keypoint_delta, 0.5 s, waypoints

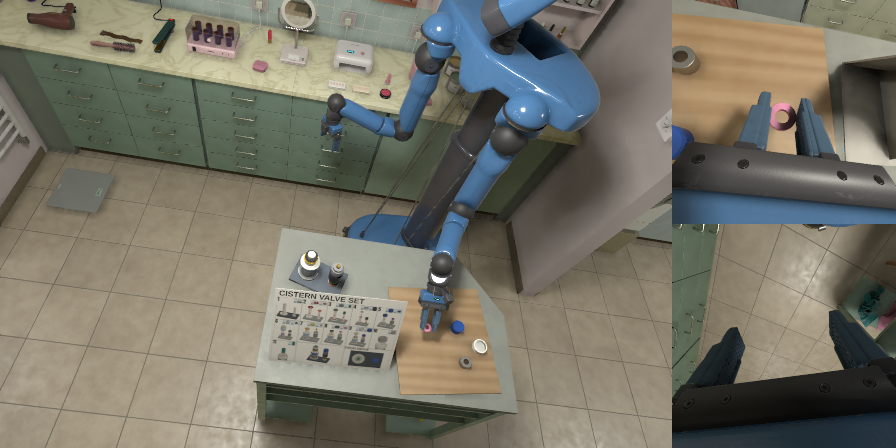R 172 1390 1373, 0 100 0, 50 0 -87, 94. L 518 1340 497, -8 67 -73, -99 0 11, 30. Base. Camera 2287, 12 83 55, 99 -15 0

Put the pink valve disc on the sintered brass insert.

R500500500 L424466586543501494485501504 B500500500
